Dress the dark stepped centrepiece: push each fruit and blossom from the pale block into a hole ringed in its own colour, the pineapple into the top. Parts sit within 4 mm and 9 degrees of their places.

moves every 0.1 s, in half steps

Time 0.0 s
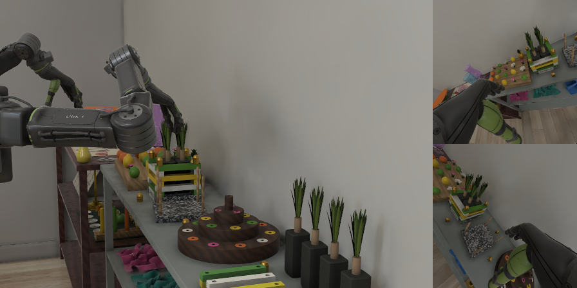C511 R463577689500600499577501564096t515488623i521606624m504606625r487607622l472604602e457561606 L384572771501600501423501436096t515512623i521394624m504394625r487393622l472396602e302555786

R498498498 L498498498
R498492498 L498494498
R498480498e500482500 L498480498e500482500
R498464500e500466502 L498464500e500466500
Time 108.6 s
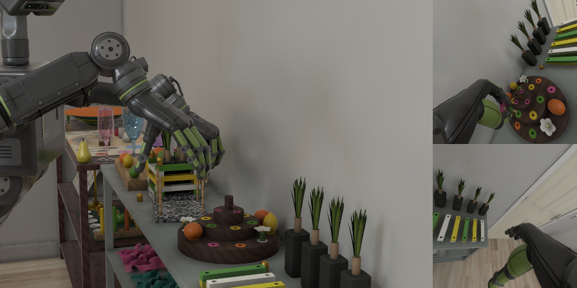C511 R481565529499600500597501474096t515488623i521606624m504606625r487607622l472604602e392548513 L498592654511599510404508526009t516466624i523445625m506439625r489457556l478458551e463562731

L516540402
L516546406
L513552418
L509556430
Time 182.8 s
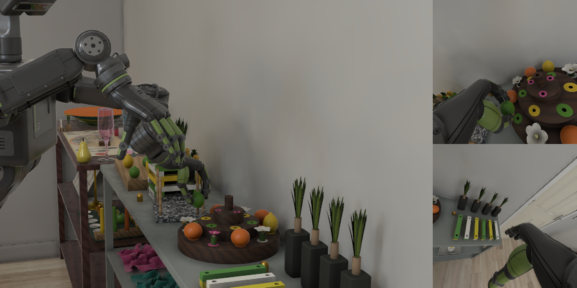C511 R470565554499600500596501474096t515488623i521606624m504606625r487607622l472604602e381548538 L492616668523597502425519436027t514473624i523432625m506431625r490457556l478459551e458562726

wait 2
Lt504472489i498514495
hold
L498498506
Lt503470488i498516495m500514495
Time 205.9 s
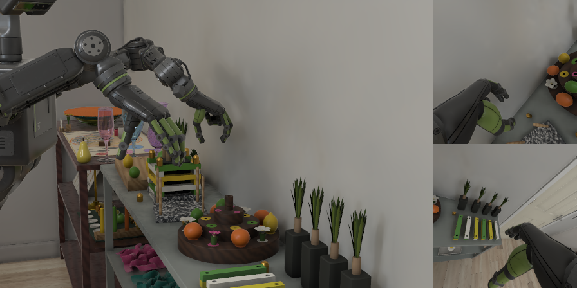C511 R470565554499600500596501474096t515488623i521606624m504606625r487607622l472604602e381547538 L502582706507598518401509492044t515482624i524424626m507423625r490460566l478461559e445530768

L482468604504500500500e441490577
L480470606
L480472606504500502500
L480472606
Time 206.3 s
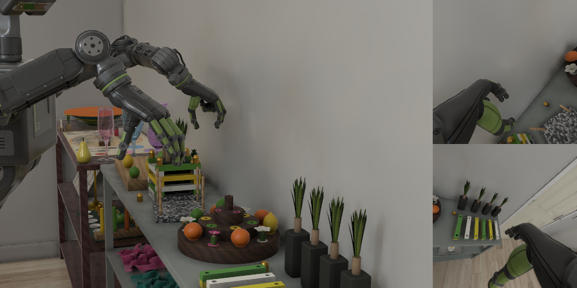C511 R470565554499600500596501474096t515488623i521606624m504606625r487607622l472604602e381548538 L498576729507598520401509492044t515482624i524424626m507423625r490460566l478461559e431530784

L480474606504500500500
L478478606504500500500
L476478608504498500500e425520549
L474480606504498500500e425522543
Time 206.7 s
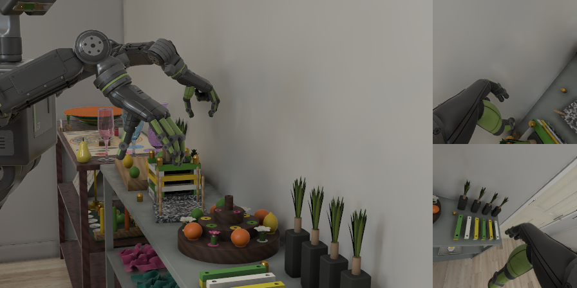C511 R470565554499600500596501474096t515488623i521606624m504606625r487607622l472604602e381548538 L493571751507597522401509492044t515482624i524424626m507423625r490460566l478461559e415534796

L472482606504500500500e425526537
L470488606504500500500e423530533
L466492603504500500500
L460502599504500500500
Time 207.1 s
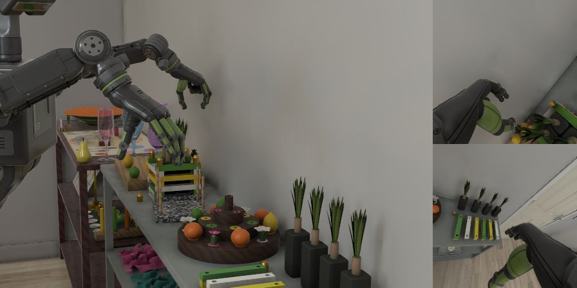C511 R470565554499600500596501474096t515488623i521606624m504606625r487607622l472604602e381548538 L486569774507597525401509492044t515482624i524424626m507423625r490460566l478461559e398541804

L456514597504500500500
L454526595504500500500
L454534591504500500500
L456538591504500500500
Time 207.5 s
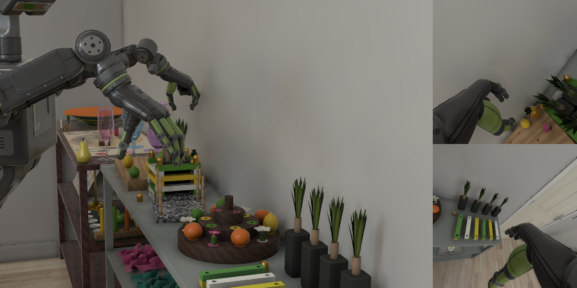C511 R470565554499600500596501474096t515488623i521606624m504606625r487607622l472604602e381548538 L477574795507596527401509493044t515482624i524424626m507423625r490460566l478461559e381550806

L460540591504500500500
L464540591504500500500e444532495
L466540593504500500500e454530493
L466542593504498502500e462528491
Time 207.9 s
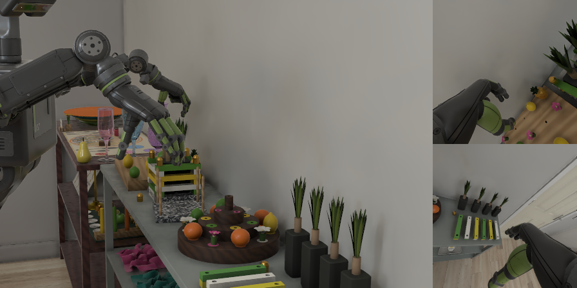C511 R469565554499600500596501474096t515488623i521606624m504606625r487607622l472604602e381548538 L470582812507595530401509493044t515482624i524424626m507423625r490460566l478461559e369557805

L468540593506498500500
L470546592506500500500
L468552591
L470552588504500500500
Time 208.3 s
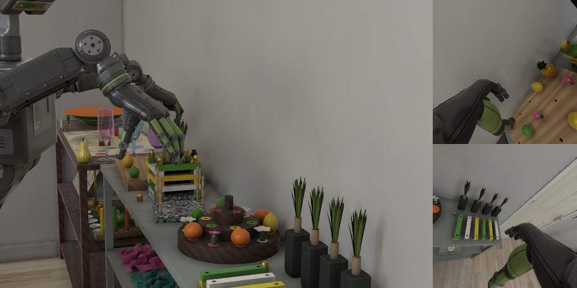C511 R469565554499600500596501474096t515488623i521606624m504606625r487607622l472604602e381547538 L462594835506594533401508493044t515482624i524424626m507423625r490460566l478461559e363560804

L473556584506500500500e488510496
L477562572506500500500e496510498
L481566558e504510500
L487560538
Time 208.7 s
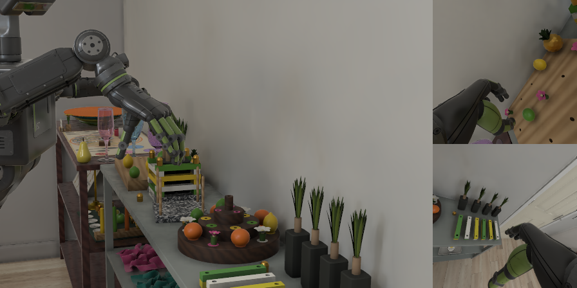C511 R469565554499600500596501474096t515488623i521606624m504606625r487607622l472604602e381548538 L457607851505593535401508493044t515482624i524424626m507423625r490460566l478461559e362562803

L494550520502500498500
L498538506
L498526500
L500516498
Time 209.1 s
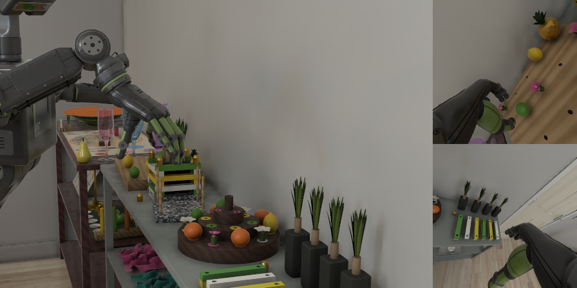C511 R469565554499600500596501474096t515488623i521606624m504606625r487607622l472604602e381548538 L456616854506593536401509494044t515482624i524424626m507423625r490460566l478461559e363562803

L500510498
hold
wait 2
L500498498
L500500498
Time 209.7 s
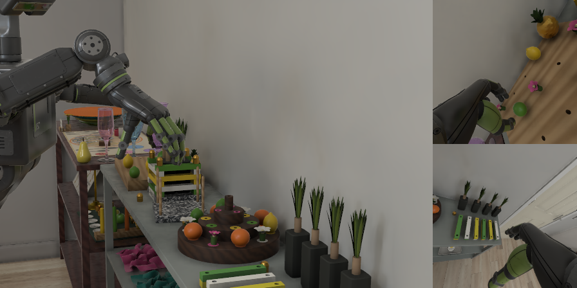C511 R469565554499600500596501474096t515488623i521606624m504606625r487607622l472604602e381548538 L456618853506593536401509493044t515482624i524424626m507423625r490460566l478461559e363562803

L500508498
L502518498
L500528498
L500534500
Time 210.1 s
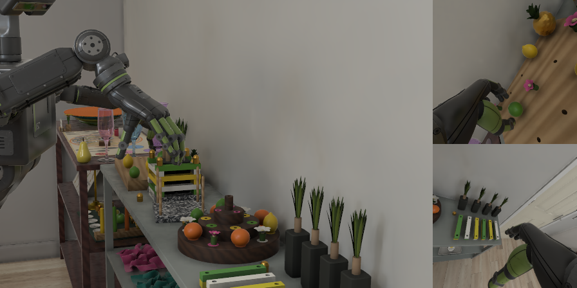C511 R469565554499600500596501474096t515488623i521606624m504606625r487607622l472604602e381548538 L456623853506593536401509494044t515482624i524424626m507423625r490460566l478461559e364562804

L500528500
L500518500
L500510498
L500504498
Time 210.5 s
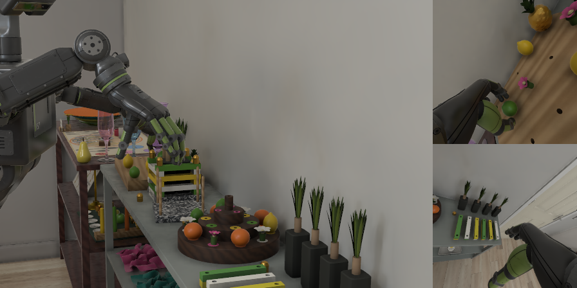C511 R469565554499600500596501474096t515488623i521606624m504606625r487607622l472604602e381548538 L456627853506593536401509493044t515482624i524424626m507423625r490460566l478461559e365562804

hold
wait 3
L500498498
L500500496
L500500496
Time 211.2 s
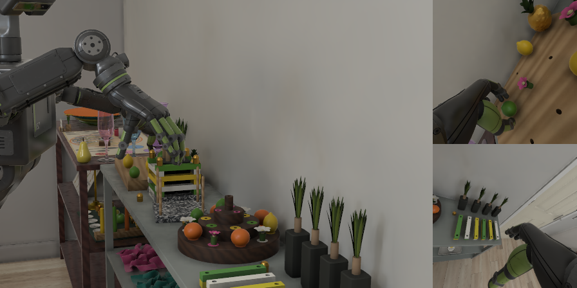C511 R469565554499600500596501474096t515488623i521606624m504606625r487607622l472604602e381548538 L456627853506593536401509493044t515482624i524424626m507423625r490460566l478461559e365562804

hold
hold
Lt500488500i500513500m500512500
hold
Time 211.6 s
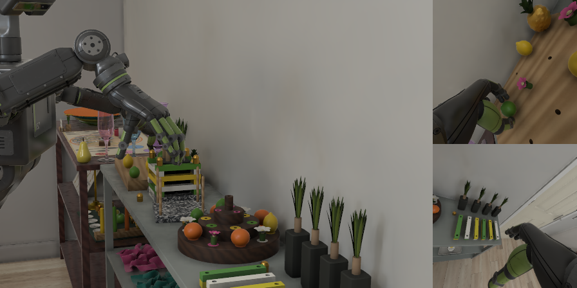C511 R469565554499600500596501474096t515488623i521606624m504606625r487607622l472604602e381548538 L456627853506593536401509493033t515477625i524430626m507429625r490460566l478461559e365562804

Lt500496500i500505500m500505500
Lt501488497i499504498m499503498r500500499l501500499
L500498498t503473491i498511496m499510495r500500497l501500498
Lt504462484i497518494m499516493l501500497
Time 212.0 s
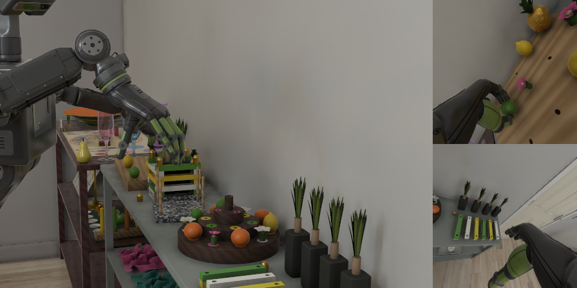C511 R469565554499600500596501474096t515488623i521606624m504606625r487607622l472604602e381548538 L456627853506593536401509493028t515474624i524432625m506431625r490460565l479461558e365562804

Lt504463483i497520493m499518492r500500497
L502496500500502500500t504462483i497522492m499520492r500500497l500500498
L502488500m500520492r500500497l500500498e496504498
L502478500t504464484m501519492r500500497l500499498e494506498
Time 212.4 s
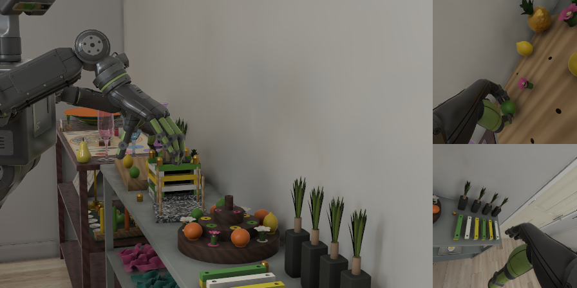C511 R469565554499600500596501474096t515488623i521606624m504606625r487607622l472604602e381548538 L456626853506593536401509494026t515473624i523432625m506432625r490460561l479460555e365562804

L502466498t504466486i498520494m501517493r500500497l501499498e492504498
L502456496t503469488i498518495m500515494l500499498e490502498
L504442486500504500500t503471489i498516495m499514495r500499497l500499498e488500498
L508432474500510502500t502473490i498515495m499513495l500499498e488498498
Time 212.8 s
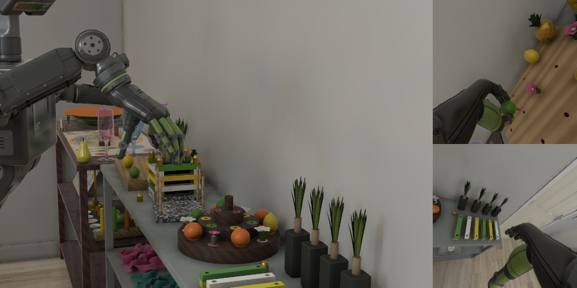C511 R469565554499600500596501474096t515488623i521606624m504606625r487607622l472604602e381548538 L457616851507593536400509497026t515473624i524432626m506432625r490459558l479459552e363562803

L517424454500516500500t502475492i498514496m499512496e490498498
L523422436500520500500t502477493i498513496m500511496r499499499l500499499e498498500
L529426424500522500500t502478493
L531430417500522500500i498512497r499498499
